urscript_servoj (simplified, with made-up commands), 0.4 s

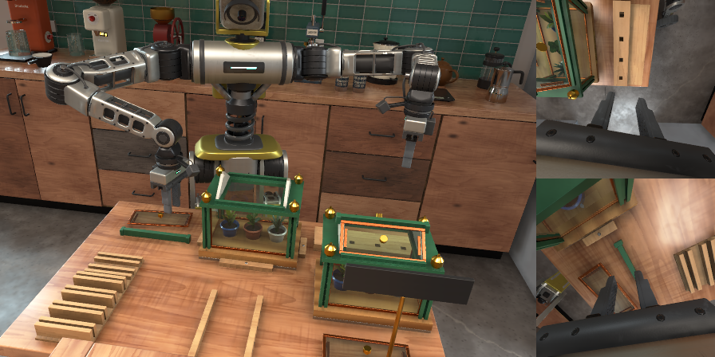R joints 86 57 -112 127 -107 72 13, 325 -207 112, 0 0 -100, 86 -50 0, 30. L joints 110 72 -104 99 -83 94 -90, 420 391 282, 0 0 -100, -89 45 0, 35. Torso joints 482. Base. Camera 1378 -117 735, -88 14 -46, 14 99 5
right: servoj([1.5049, 0.9900, -1.9486, 2.2103, -1.8689, 1.2521, 0.2338])
right: rq_move(187)
left: servoj([1.9230, 1.2650, -1.8209, 1.7321, -1.4523, 1.6383, -1.5780])
left: rq_move(174)
set_torso([0.482])
set_base([0.000, 0.000, 0.0000])

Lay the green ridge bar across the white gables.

right: servoj([1.4547, 1.0201, -2.0546, 2.1393, -1.9646, 1.1280, -0.0510])
left: servoj([1.9282, 1.2633, -1.8180, 1.7293, -1.4492, 1.6461, -1.5787])
set_torso([0.479])
set_base([0.000, 0.000, 0.0002])
